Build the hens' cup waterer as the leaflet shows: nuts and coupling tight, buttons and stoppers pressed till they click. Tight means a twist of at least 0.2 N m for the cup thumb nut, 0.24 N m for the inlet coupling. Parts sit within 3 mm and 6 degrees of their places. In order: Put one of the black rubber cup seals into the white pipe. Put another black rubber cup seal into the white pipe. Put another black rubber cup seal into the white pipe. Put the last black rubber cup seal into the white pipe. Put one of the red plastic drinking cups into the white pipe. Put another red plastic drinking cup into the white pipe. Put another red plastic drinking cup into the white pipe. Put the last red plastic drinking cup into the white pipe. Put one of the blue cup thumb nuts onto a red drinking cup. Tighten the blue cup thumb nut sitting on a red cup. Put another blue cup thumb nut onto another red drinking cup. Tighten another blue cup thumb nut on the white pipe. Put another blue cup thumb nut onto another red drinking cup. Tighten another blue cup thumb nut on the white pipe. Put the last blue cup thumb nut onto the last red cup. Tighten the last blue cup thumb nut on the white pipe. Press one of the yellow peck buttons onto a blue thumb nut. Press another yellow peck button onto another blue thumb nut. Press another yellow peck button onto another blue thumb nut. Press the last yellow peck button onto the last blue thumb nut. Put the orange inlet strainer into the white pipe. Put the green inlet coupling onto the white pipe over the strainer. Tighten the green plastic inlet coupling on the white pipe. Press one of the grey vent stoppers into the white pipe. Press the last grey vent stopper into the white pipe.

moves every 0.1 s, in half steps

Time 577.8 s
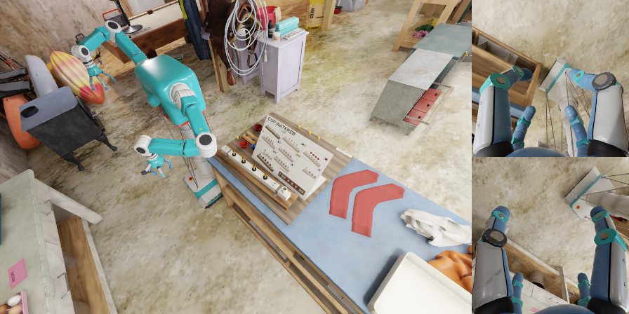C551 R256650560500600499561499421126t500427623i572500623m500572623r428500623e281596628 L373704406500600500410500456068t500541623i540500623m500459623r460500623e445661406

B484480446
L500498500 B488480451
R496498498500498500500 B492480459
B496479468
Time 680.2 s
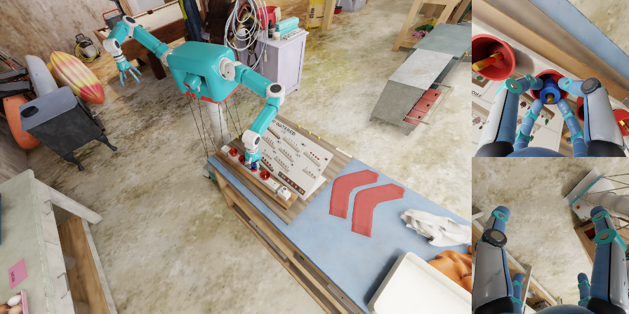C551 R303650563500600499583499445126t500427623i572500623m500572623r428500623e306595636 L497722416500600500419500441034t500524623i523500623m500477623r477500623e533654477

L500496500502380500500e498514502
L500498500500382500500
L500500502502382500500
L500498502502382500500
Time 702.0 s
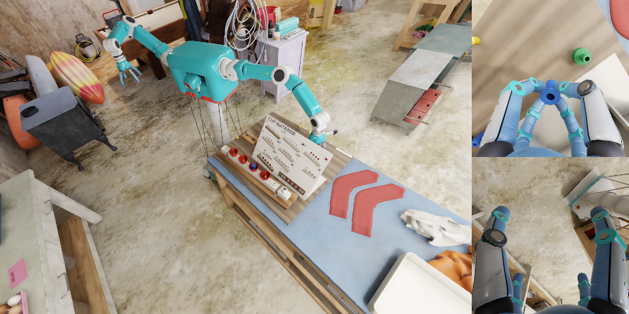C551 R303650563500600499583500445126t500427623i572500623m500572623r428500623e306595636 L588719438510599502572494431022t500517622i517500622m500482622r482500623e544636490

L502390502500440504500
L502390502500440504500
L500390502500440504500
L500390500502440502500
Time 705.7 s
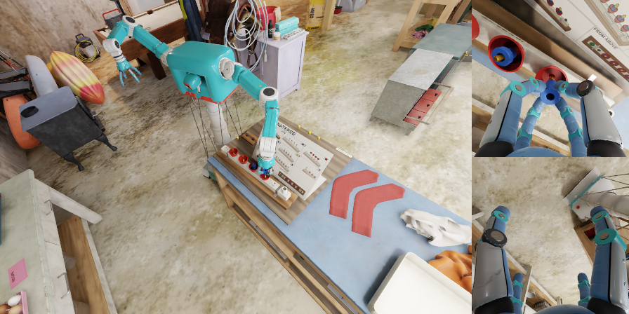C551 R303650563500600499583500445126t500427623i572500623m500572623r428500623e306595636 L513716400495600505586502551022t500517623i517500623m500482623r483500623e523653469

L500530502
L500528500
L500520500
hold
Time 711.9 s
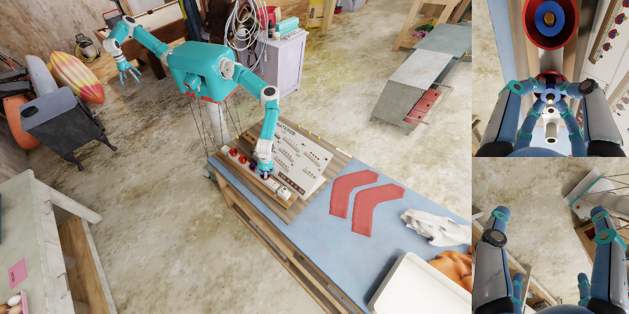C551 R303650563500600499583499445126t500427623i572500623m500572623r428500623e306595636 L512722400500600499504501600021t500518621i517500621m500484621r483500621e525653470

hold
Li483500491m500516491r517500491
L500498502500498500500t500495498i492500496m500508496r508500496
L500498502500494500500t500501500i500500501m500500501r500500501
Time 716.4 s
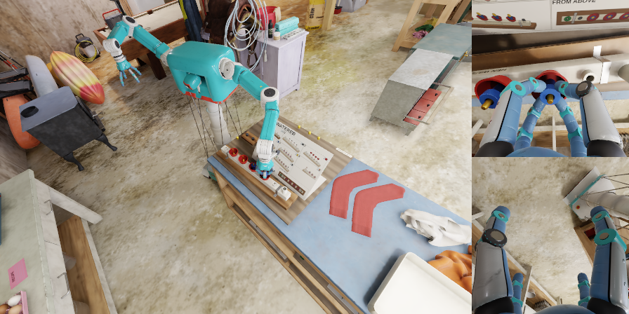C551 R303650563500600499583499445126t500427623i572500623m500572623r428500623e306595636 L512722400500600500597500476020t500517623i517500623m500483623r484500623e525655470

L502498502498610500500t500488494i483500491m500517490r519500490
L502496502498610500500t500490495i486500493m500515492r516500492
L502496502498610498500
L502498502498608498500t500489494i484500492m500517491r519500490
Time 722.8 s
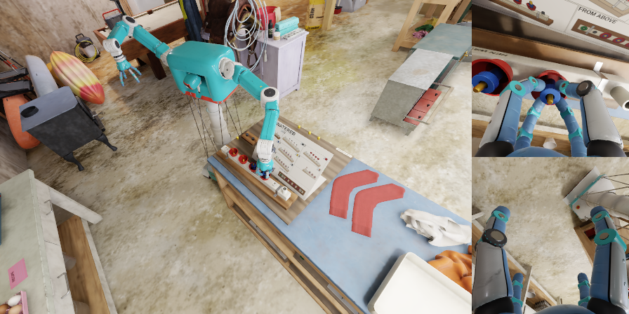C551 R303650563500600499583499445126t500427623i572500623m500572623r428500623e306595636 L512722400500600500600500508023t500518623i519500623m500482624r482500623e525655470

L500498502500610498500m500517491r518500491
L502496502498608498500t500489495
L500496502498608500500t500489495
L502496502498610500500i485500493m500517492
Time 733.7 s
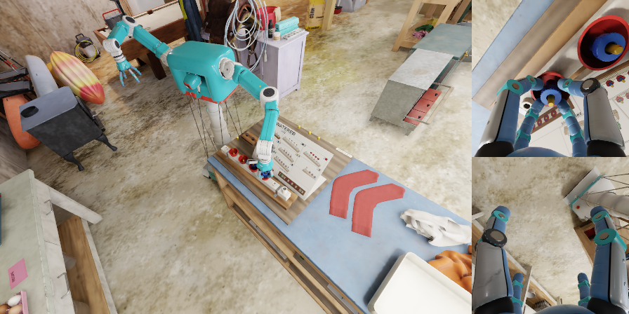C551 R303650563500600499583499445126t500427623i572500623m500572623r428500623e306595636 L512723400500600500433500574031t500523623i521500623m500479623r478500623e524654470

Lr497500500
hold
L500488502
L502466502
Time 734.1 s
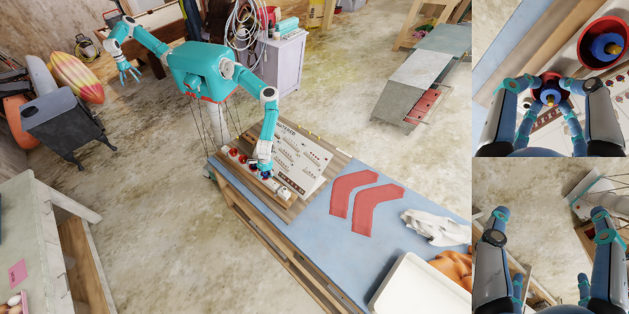C551 R303650563500600499583499445126t500427623i572500623m500572623r428500623e306595636 L512722400500600500433500574038t500525623i525500623m500474623r475500623e524653470

L502442502500496500500
L500420504500482500500
L500406502500462500500
L498404504500434500500
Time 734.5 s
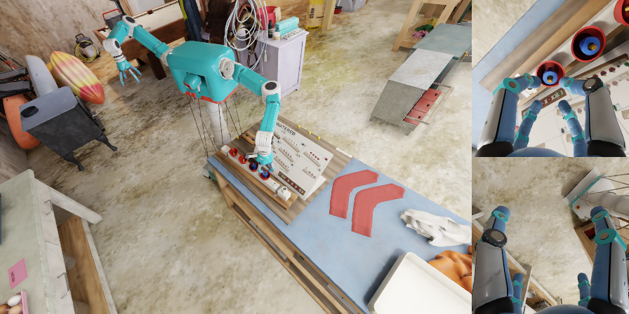C551 R303650563500600499583499445126t500427623i572500623m500572623r428500623e306595636 L512707401501600500422500563038t500525623i526500623m500474623r474500623e527645471

L492404510500414502500
L483410523502406502500
L469422537502402500500
L454442554502402500500
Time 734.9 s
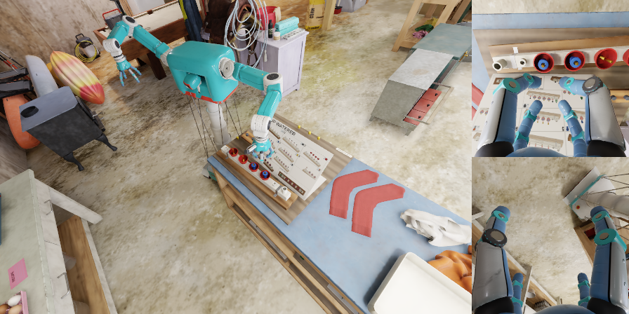C551 R303650563500600499583500445126t500427623i572500623m500572623r428500623e306595636 L508688405500600500400500499038t500525623i526500623m500474623r474500623e530636474

L445462564502404500500
L439482569502402500500
L437494571500402500500
L437496571500402502500
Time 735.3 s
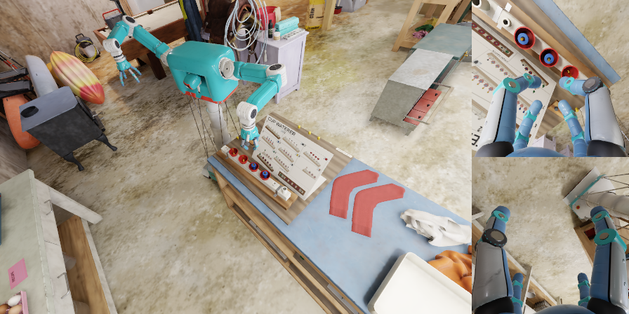C551 R303650563500600499583500445126t500427623i572500623m500572623r428500623e306595636 L495683420501600500426501433038t500525623i526500623m500474623r474500623e535628480

L437498571500402502500
L437498571502402502500
L437504571502402502500
L439514569502402500500
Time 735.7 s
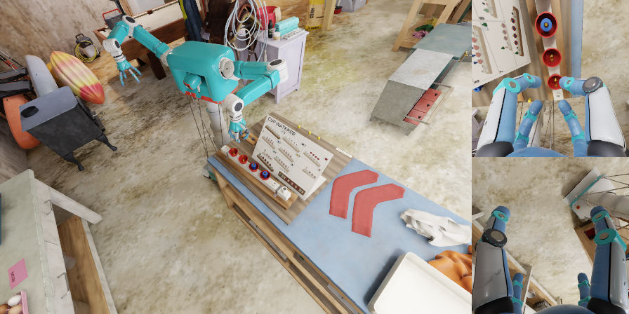C551 R303650563500600499583500445126t500427623i572500623m500572623r428500623e306595636 L481683435500600500490500400038t500525623i526500623m500474623r474500623e536625482

L441528564502402500500
L446544558500400502500
L452556550500400502500
L462566542502402500500
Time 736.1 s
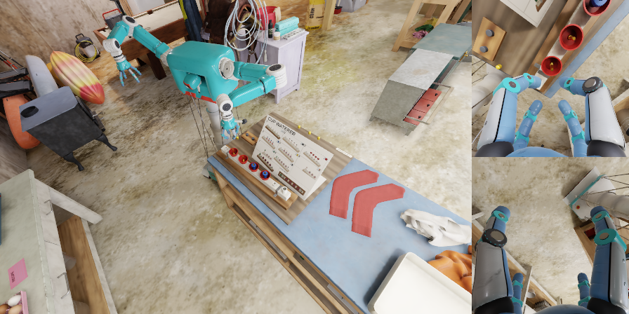C551 R303650563500600499583500445126t500427623i572500623m500572623r428500623e306595636 L469693448500600500560500420038t500525623i526500623m500474623r474500623e534631478

L471568533502412500500
L479554523500430502500
L487534515500454502500
L496514508500478500500
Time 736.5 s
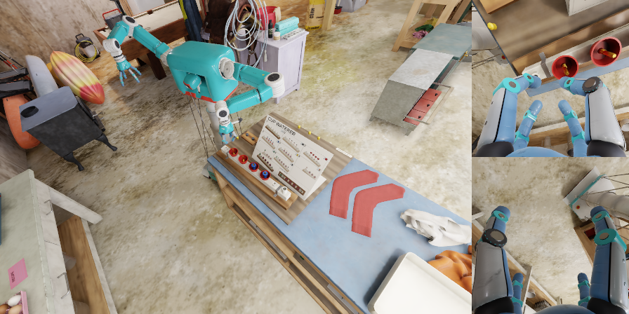C551 R303650563500600499583499445126t500427623i572500623m500572623r428500623e306595636 L463705454500600500592500461038t500525623i526500623m500474623r474500623e531639475

hold
hold
L500498500
B495500508
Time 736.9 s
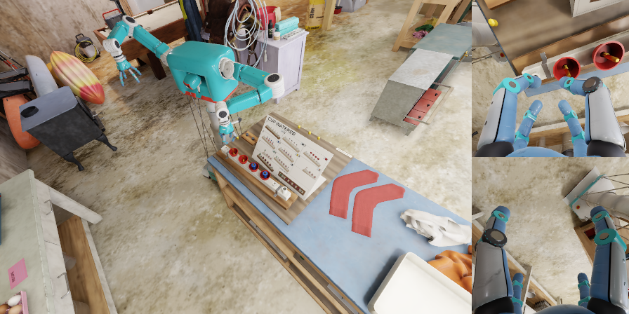C551 R303650563500600499583499445126t500427623i572500623m500572623r428500623e306595636 L464705454500600500593500464038t500525623i526500623m500474623r474500623e531639475

B486500523
R504496506 B477499542
L506494510 B470500555
R504496504 L504496506 B467501560
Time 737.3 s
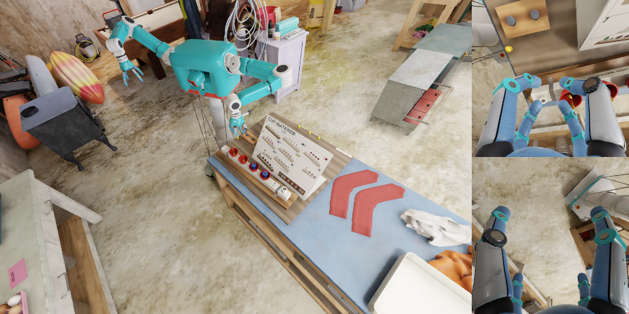C551 R310650561500600499589500454126t500427623i572500623m500572623r428500623e305595634 L481705470500600500596500474038t500525623i526500623m500474623r474500623e544639494

L502498498 B469502562
B475503558
B485503544
hold
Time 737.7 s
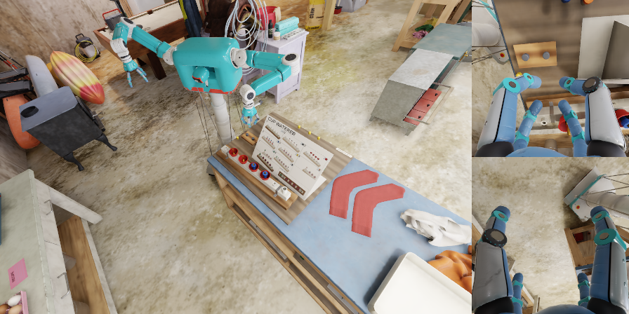C551 R317650556500600499593499464126t500427623i572500623m500572623r428500623e304595628 L498705484500600500599500485038t500525623i526500623m500474623r474500623e559639518

L496500494
R496500498
hold
hold
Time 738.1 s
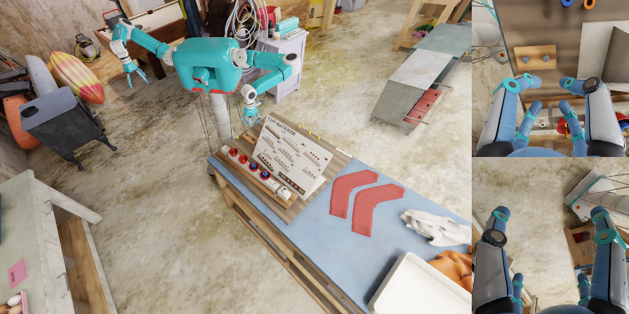C551 R317650555500600499594499466126t500427623i572500623m500572623r428500623e303595626 L499705485500600500599500486038t500525623i526500623m500474623r474500623e560639521

hold
hold
hold
hold
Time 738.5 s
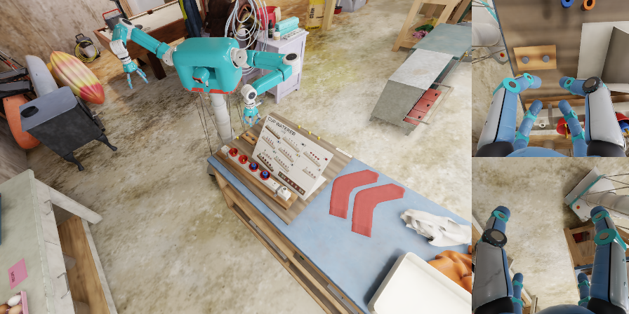C551 R317650554500600499594499466126t500427623i572500623m500572623r428500623e303595626 L499705485500600500599500486038t500525623i526500623m500474623r474500623e560639521

R502496504
L508506508500502500500 B500500500
L521520519500506500500
L540536536500512500500
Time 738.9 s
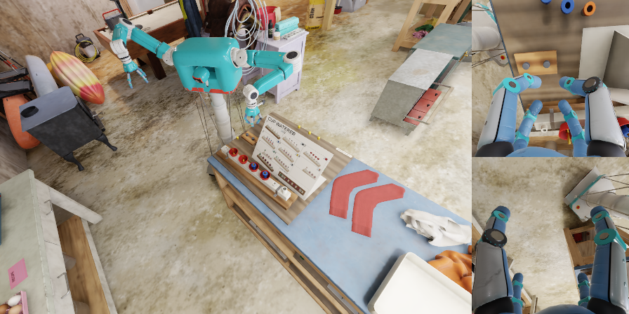C551 R318650555500600499594499466126t500427623i572500623m500572623r428500623e304595626 L503709488500600500599500483038t500525623i526500623m500474623r474500623e562638524

R500498502 L554552548500518500500
L562562556500522500500
L566564557500524500500
L566562557498524500500
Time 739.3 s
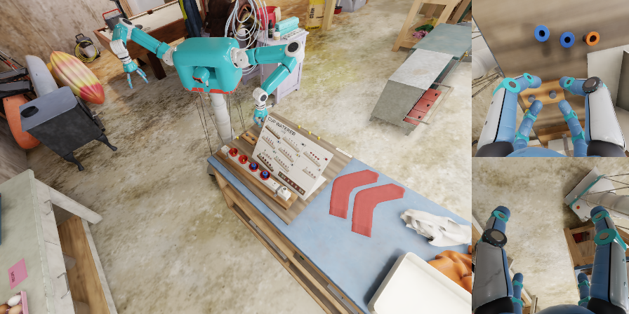C551 R317650554500600499594499466126t500427623i572500623m500572623r428500623e304595626 L515721498500600500595500469038t500525623i526500623m500474623r474500623e566630533

L564560557498524500500
L558554552500520500500
L546542538500516500500
L529526525500510500500
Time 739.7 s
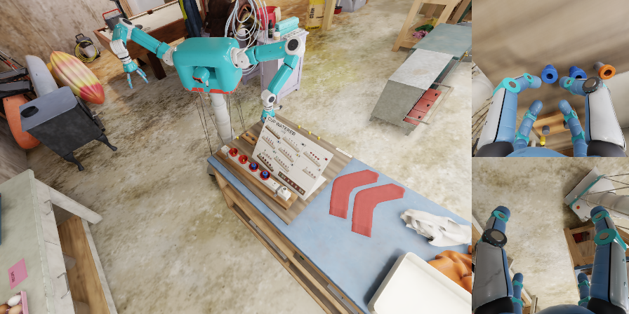C551 R317650554500600499594500466126t500427623i572500623m500572623r428500623e303595626 L528733510500600500588500453038t500525623i526500623m500474623r474500623e567625537

L512510512
hold
L500498500
hold
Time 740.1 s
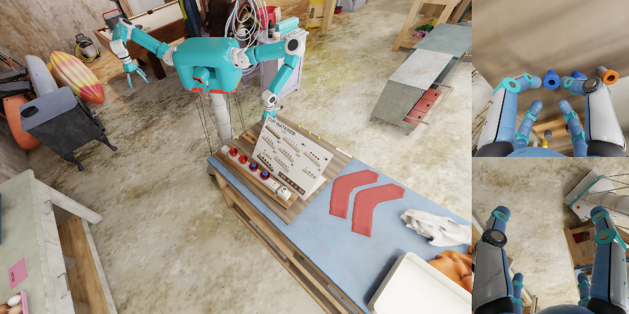C551 R317650554500600499594499466126t500427623i572500623m500572623r428500623e303595626 L529734511500600500588500453038t500525623i526500623m500474623r474500623e567625538

hold
hold
L498498498
hold
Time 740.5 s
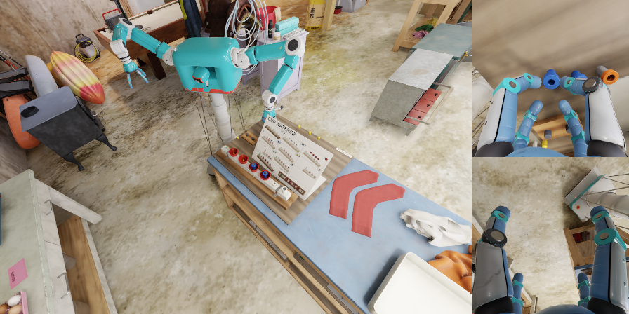C551 R317650554500600499594499466126t500427623i572500623m500572623r428500623e303595626 L528734510500600500588500453038t500525623i526500623m500474623r474500623e567625538

hold
hold
L504514502
L506530502
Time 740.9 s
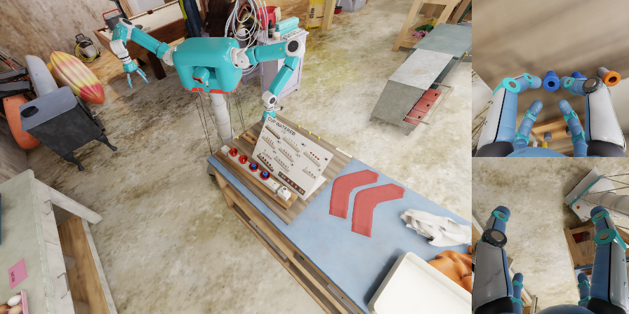C551 R317650554500600499594499466126t500427623i572500623m500572623r428500623e303595626 L529737511500600500588500453038t500525623i526500623m500474623r474500623e567627538

L506536502
L502532502
L500518502
hold
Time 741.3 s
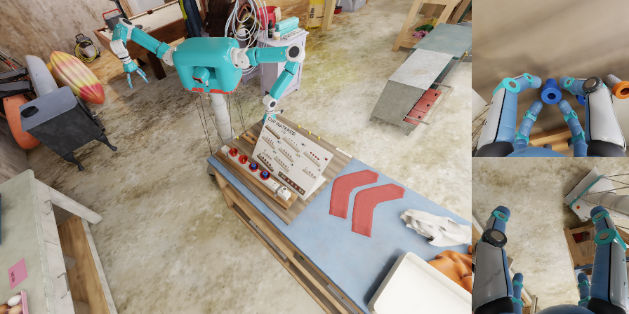C551 R317650554500600499594499466126t500427623i572500623m500572623r428500623e303595626 L529742511500600500588500453038t500525623i526500623m500474623r474500623e568633537

hold
Lt500497500i496500500m500503500r504500500
Lt500489500i489500500m500511500r511500500
Li489500500
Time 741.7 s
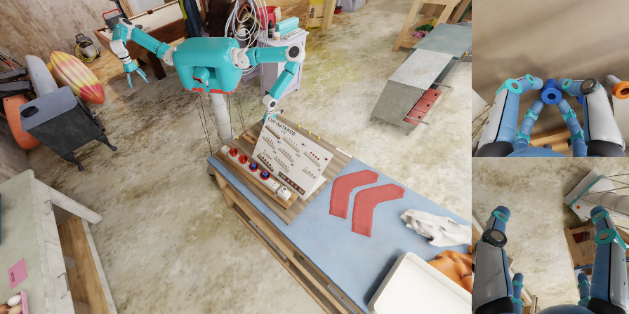C551 R317650554500600499594499466126t500427623i572500623m500572623r428500623e303595626 L529742511500600500588500453032t500522623i523500623m500477623r477500623e568633537

Lt500497499i495500498m500505498r505500498
Lt500501500i497500500m500501500r501500500
Lt500497499i495500498m500505498r505500498
Lt500493498i490500497m500509497r510500497
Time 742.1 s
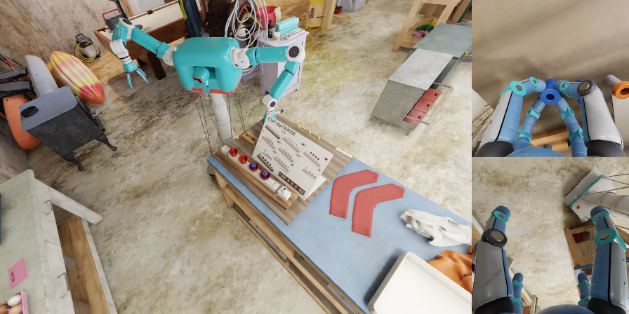C551 R317650554500600499594499466126t500427623i572500623m500572623r428500623e303595626 L529742511500600500588500453023t500517623i517500623m500482623r482500623e568633537

hold
Li491500496
hold
L500494500
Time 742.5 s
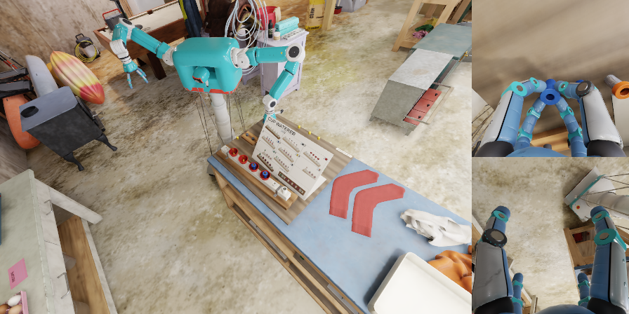C551 R317650554500600499594499466126t500427623i572500623m500572623r428500623e303595626 L529742511500600500588500453021t500517623i517500623m500482623r483500623e568633537

L500472500r509500496
L496444496500498500500
L483420487500492500500
L467412473500484500500
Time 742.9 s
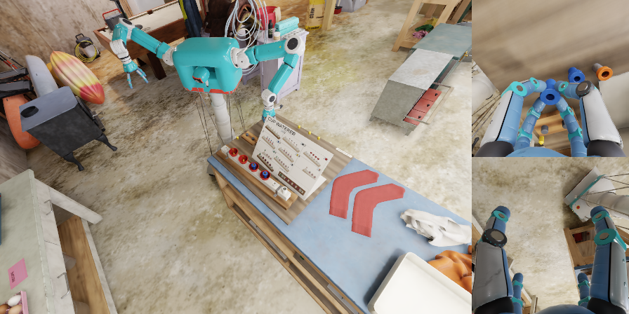C551 R317650554500600499594500466126t500427623i572500623m500572623r428500623e303595626 L527729508500600500590500457021t500517623i517500623m500482623r483500623e566624538

L448420456500478500500
L434436445500476500500
L427444439500476500500
L427446437500476500500
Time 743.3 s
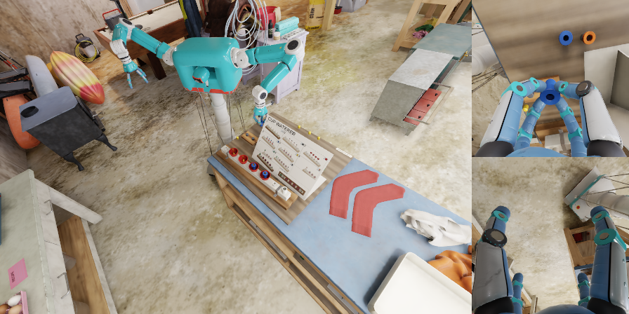C551 R317650554500600499594500466126t500427623i572500623m500572623r428500623e303595626 L512716496500600500597500474021t500517623i517500623m500482623r483500623e566627534

L425446437500476500500e479568439
L425446437500476500500e469564431
L425448435500476500500
L427452435500476500500
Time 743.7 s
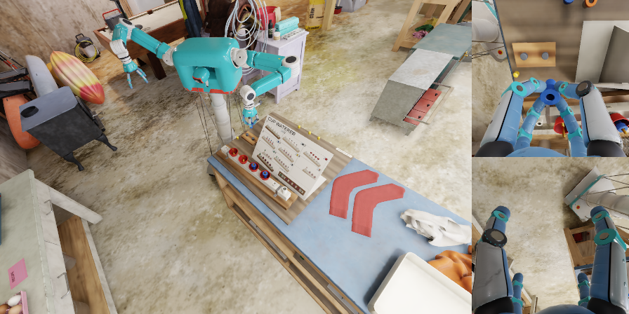C551 R317650554500600499594499466126t500427623i572500623m500572623r428500623e303595626 L496705481500600500600500492021t500517623i517500623m500482623r483500623e559642519

L427460431500476500500
L427470427500476500500
L429482421500476500500
L433496417498476500500
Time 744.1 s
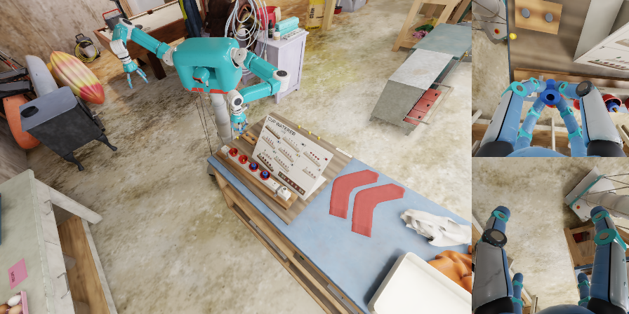C551 R317650554500600499594499466126t500427623i572500623m500572623r428500623e303595626 L480700464501600501599499511021t500517623i517500623m500482623r483500623e543651503

L438512414498476502500
L445522416498476502500
L459522434498480500500
L474518453498486500500
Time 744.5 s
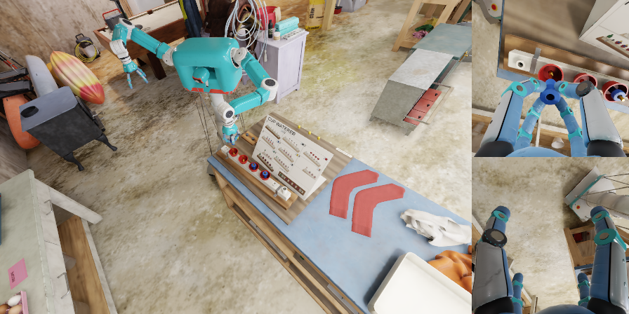C551 R317650554500600499594499466126t500427623i572500623m500572623r428500623e303595626 L469705448500600501596499527021t500517623i517500623m500482623r483500623e526656493

L489512476
L498502494498498500500
hold
hold
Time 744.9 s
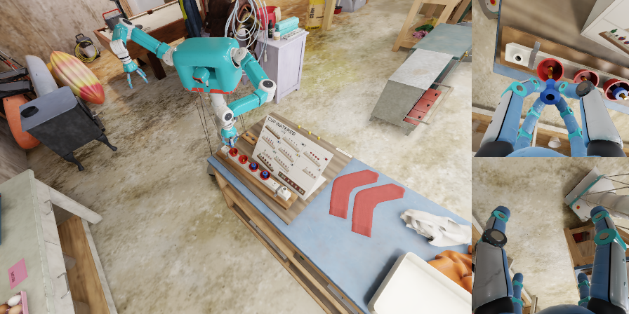C551 R317650554500600499594499466126t500427623i572500623m500572623r428500623e303595626 L468706446500600500596500529021t500517623i517500623m500482623r483500623e523656492

hold
hold
hold
L502498502
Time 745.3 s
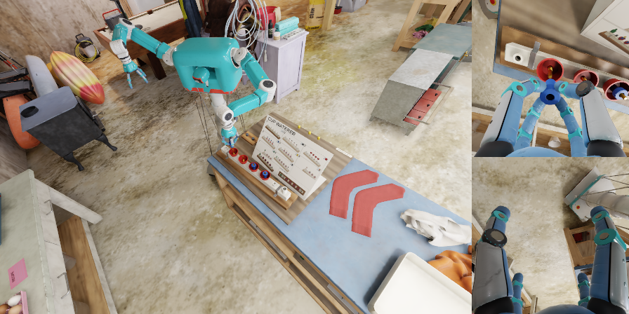C551 R317650554500600499594499466126t500427623i572500623m500572623r428500623e303595626 L468706446500600500596500529021t500517623i517500623m500482623r483500623e523656492

hold
hold
L502512502500500504500t500493497i489499495m500510496r511499495
L502526502500500508500t500488494i482499491m500517492r518499490
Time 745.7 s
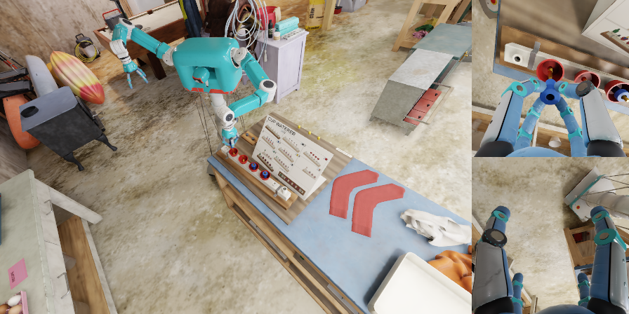C551 R317650554500600499594499466126t500427623i572500623m500572623r428500623e303595626 L468707446499600500596501529021t500517623i517500623m500482623r483500623e523657493

L502528502t500485492i478499487m500522488r523499487
L500522502500500502500i478499487r523499487
L498524502t500485492i478499487r522499487
L500526500i478499487r522499487
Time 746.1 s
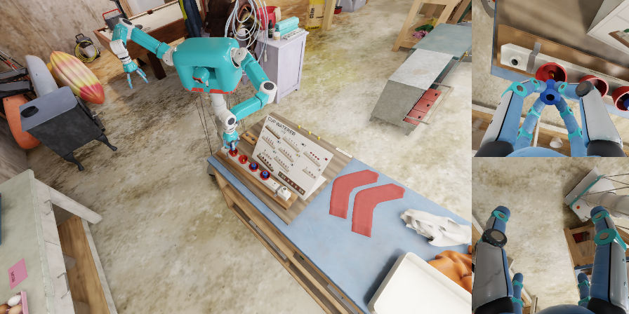C551 R317650554500600499594499466126t500427623i572500623m500572623r428500623e304595626 L468714446497600500596503529020t500516623i516500623m500483622r483500623e524660494

L502528500i478499487r522499487
L500530502
L500530502
L500526500500508500500
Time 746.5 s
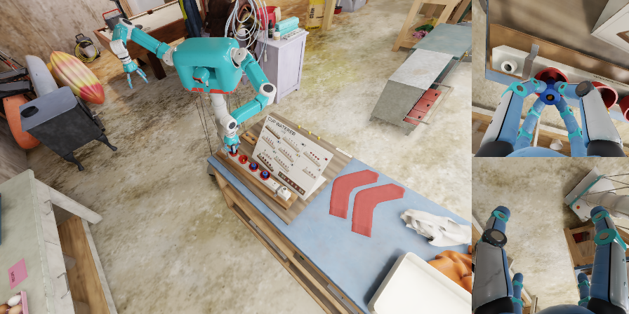C551 R317650554500600499594499466126t500427623i572500623m500572623r428500623e303595626 L468721446497600500596503528020t500516623i516500623m500483622r483500623e523663494

L500514500500546500500
L500502502498586500500
L500500500498604500500
L500500500500608500500
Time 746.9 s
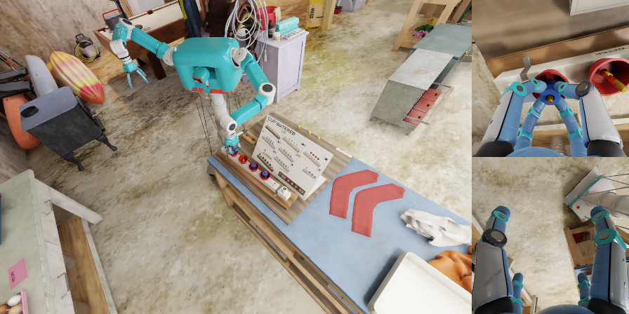C551 R317650554500600499594499466126t500427623i572500623m500572623r428500623e303595626 L468722446497600502597503475019t500516623i516500623m500483622r484500623e523663494

L500500500500608500500
L500500500498608500500
L500500502498608500500
L500500502500608498500
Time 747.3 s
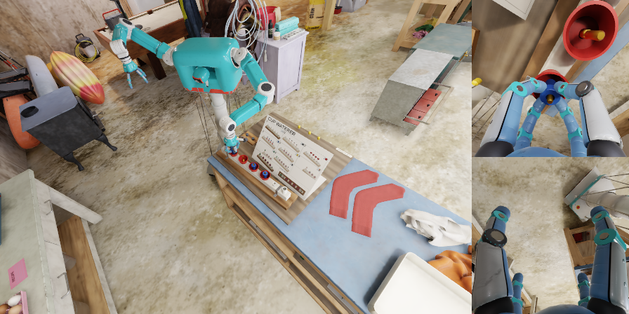C551 R317650554500600499594499466126t500427623i572500623m500572623r428500623e303595626 L468722446499600503539503408019t500516623i516500623m500483622r483500623e522661493

L500500502500608498500i478499487m501521488r522499487
L500500502500608500500i478499487m501521488r522499487
L502500502500608500500i478499487m501521488r522499487
L502500502500608500500i478499487m501521488r522499487
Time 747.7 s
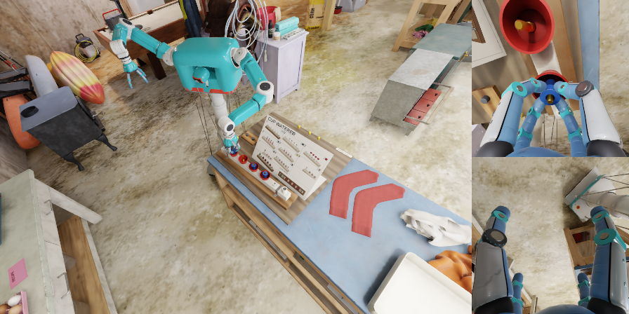C551 R317650554500600499594499466126t500427623i572500623m500572623r428500623e303595626 L468722446502600503460503409019t500516623i516500623m500483622r483500623e520659492

L502500502498608500500i479499487m501521488r522499487
L502500502498608500500i479499487m501521488r522499487
L502500502500608498500i479499487m501521488r522499487
L502500502500608498500i479499487m501521488r522499487
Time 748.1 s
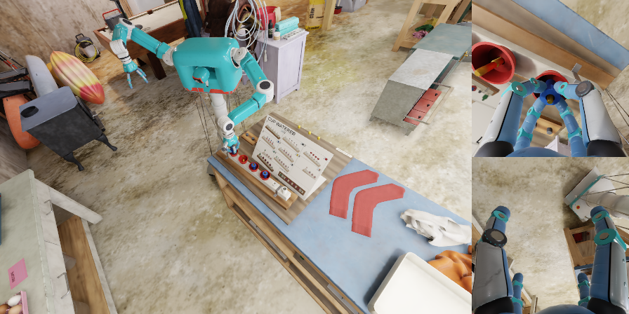C551 R317650554500600499594499466126t500427623i572500623m500572623r428500623e303595626 L468722446504600500406503467019t500516623i516500623m500483622r483500623e521657492

L502500502500608500500i479499488r522499488
L504500502500608500500i479499488m501521488r522499487
L504500502500608500500i479499488m501521488r522499487
L504500502498608498500t500485491i479499488m501521488r522499487
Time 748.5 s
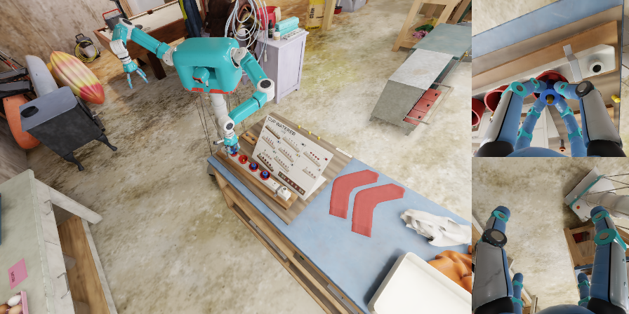C551 R317650554500600499594499466126t500427623i572500623m500572623r428500623e303595626 L468722446502600498412503547019t500516623i516500623m500483622r484500622e522655492

L504500500498608498500i479499488m501521488r522499487
L504500500500608500500i479498488m501521488r522499487
L504500500500608500500t500485492i479498488m501521489r522498488
L504500500498608498500i479498488m501521488r522498487
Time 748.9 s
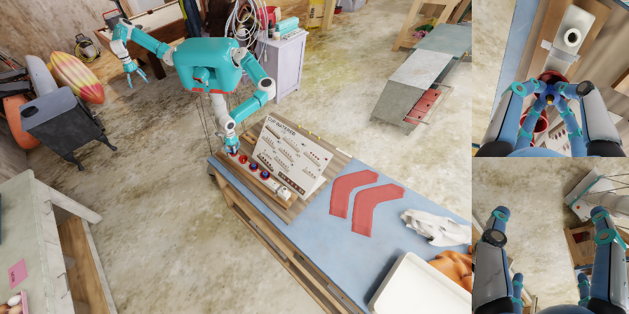C551 R317650554500600499594499466126t500427623i572500623m500572623r428500623e303595626 L468722447500600497464503593019t500516622i516500623m500483622r484500622e523654492

L502500500498608498500i479498488m501521488r522498487
L502500500500608500500i479498488m501521488r522498487
L502500500500608500500i479498488m501521488r522498487
L502500500500600498500i479498488m501521488r522498487
